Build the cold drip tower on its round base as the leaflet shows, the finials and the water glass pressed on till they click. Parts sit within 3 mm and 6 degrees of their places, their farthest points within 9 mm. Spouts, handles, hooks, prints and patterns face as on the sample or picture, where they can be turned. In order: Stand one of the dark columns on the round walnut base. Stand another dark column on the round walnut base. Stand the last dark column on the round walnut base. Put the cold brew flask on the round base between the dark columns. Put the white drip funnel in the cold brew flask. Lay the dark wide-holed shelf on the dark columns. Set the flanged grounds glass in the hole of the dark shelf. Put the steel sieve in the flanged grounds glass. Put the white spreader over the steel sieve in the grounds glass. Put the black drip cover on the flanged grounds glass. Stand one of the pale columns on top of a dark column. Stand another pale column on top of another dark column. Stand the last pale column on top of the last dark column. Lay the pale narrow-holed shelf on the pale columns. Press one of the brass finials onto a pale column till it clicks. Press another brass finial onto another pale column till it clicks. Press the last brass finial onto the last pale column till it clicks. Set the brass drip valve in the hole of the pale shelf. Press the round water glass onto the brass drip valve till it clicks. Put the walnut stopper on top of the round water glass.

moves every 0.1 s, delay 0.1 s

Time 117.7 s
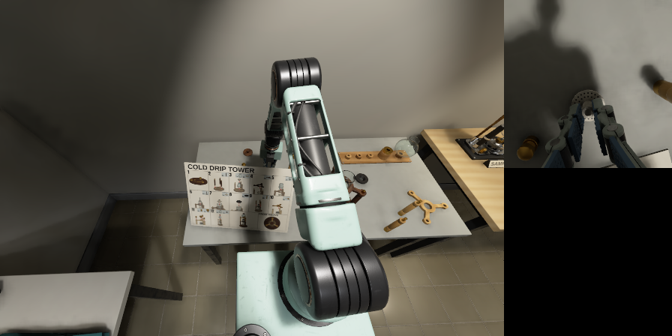C555 R517705389500600500599501485015e518559343

R501489500
R505476497
R510464495
R513455492
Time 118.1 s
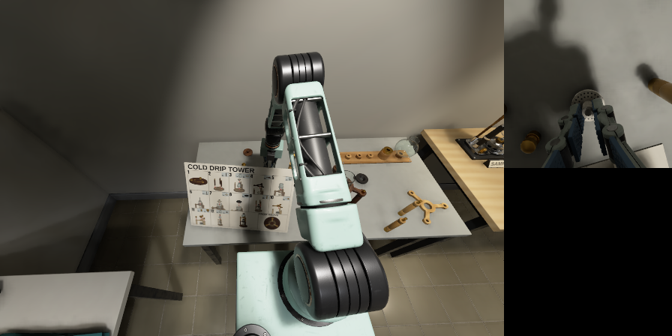C555 R518700388500600501599501485014e519554341

R515451491
R518449490
R520451488
R525456485
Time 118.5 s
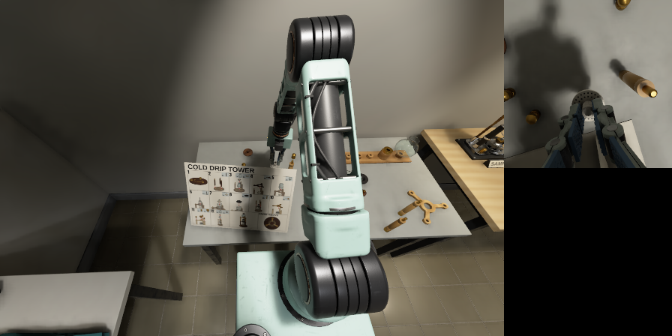C555 R524678385499600501599501485014e523537332

R532461482
R537469478
R541474476
R542478476
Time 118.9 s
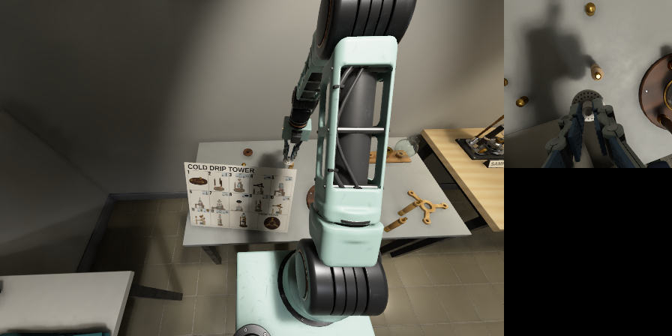C555 R538661377499600501599501485014e531523320

R543478476
R543477475
R542477475
R543478475
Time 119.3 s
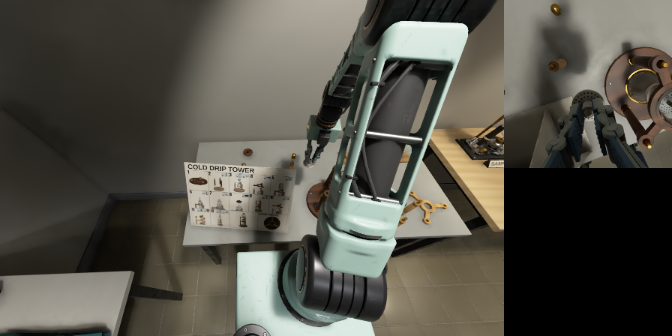C555 R556651366499600501599501485014e539515309

R542482476
R544491474
R542500475
R535504480
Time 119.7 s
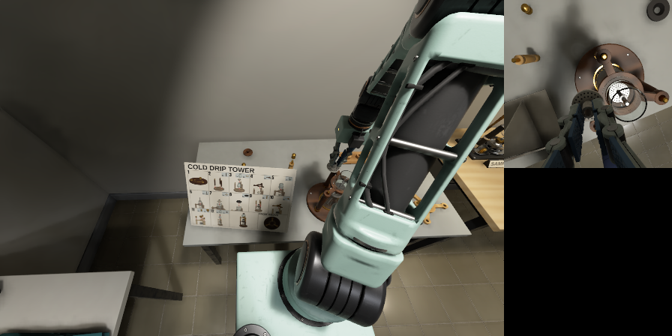C555 R575643355499600501599501485014e546510300

R523505487
R511503494
hold
hold
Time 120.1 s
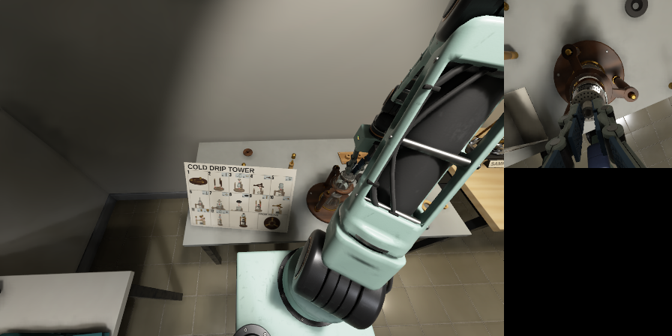C555 R586645348499600501599501485014e551511299

R500500500
hold
R500502500
R500504501
R500506501
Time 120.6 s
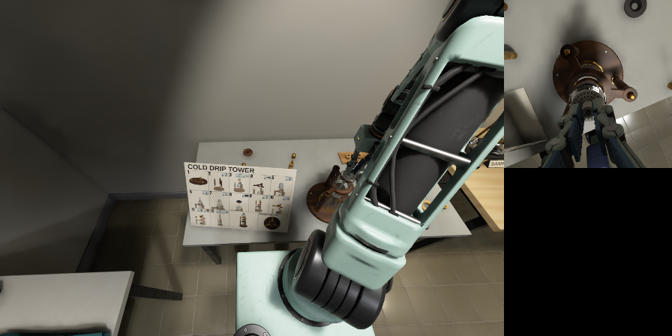C555 R587645348500600501599500485014e551511299

R500506501
R500506500
R500505500
R500505500
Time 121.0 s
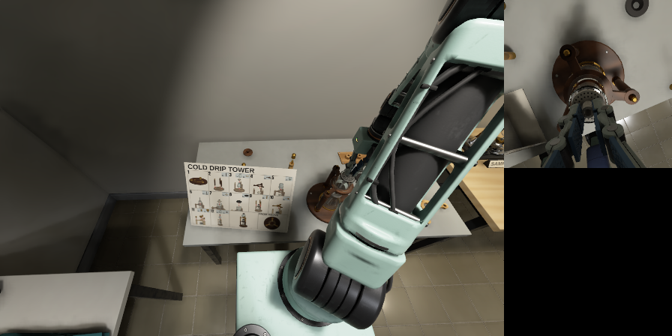C555 R587648348500600500599500485014e552512301

R500506500
R500506500
R500505500
R500505500
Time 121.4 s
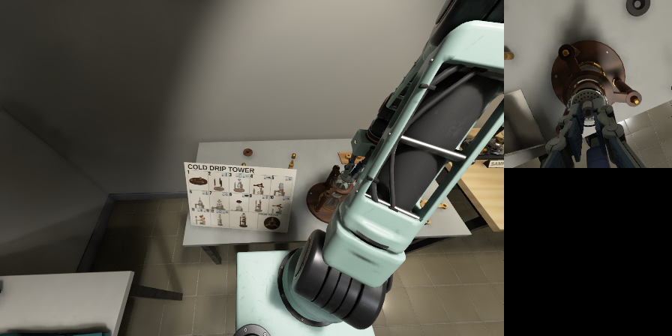C555 R587651348500600500599500485014e553513302

R500506500
R500506500
R500505499
R500505500
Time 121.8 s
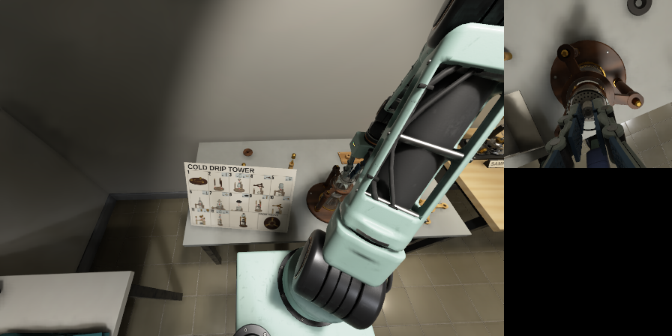C555 R587653348500600500599500485014e554514303

R500506500
R500506501
R500505500
hold
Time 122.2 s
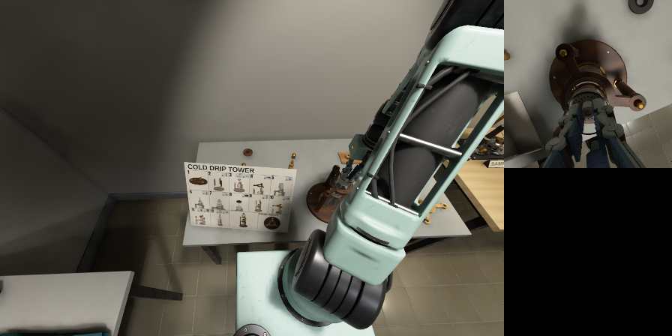C555 R587656348500600500599500485014e555516305

hold
hold
R499500499500500500510
R499500499500500500504
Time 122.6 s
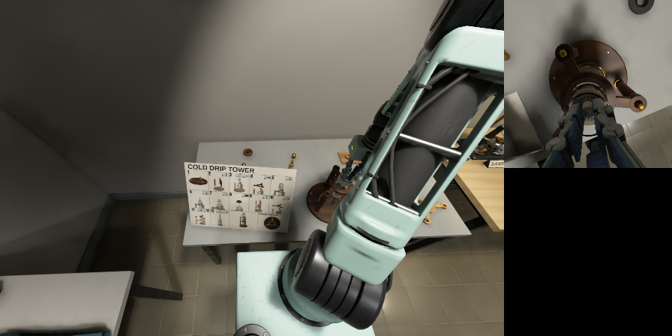C555 R587656348500600501599500485015e555516305

R500500500
hold
R500498501
R500488500
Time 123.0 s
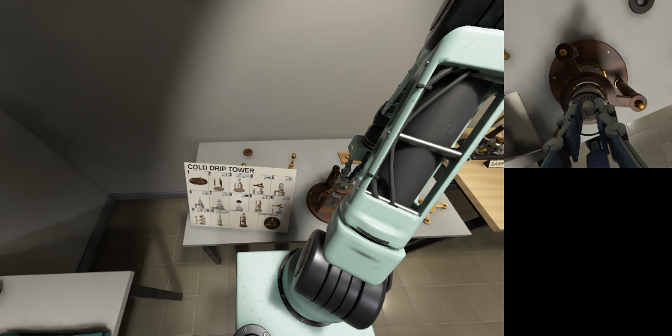C555 R586656348500600501599500485019e555516305

R502478501
R514473509
R528477518500500500540
R538491524499500500540
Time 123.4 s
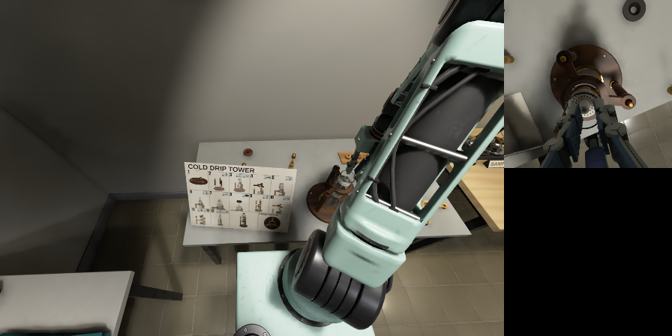C555 R591646351500600501599500485019e553513302

R541507527499500500540
R539523526500500500540
R534534523501500500540
R529542519501500499528
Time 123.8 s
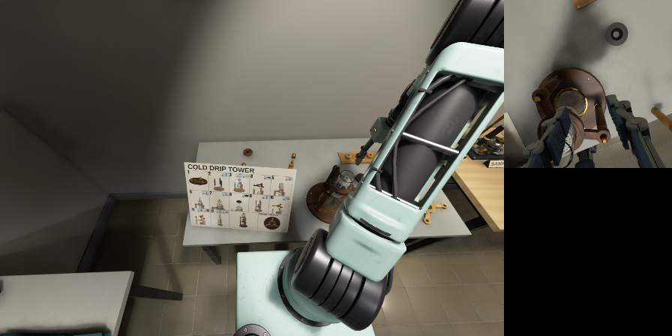C555 R608652362499600499599501485058e562522310

R526545517
R524546516
R524547517
R525546517
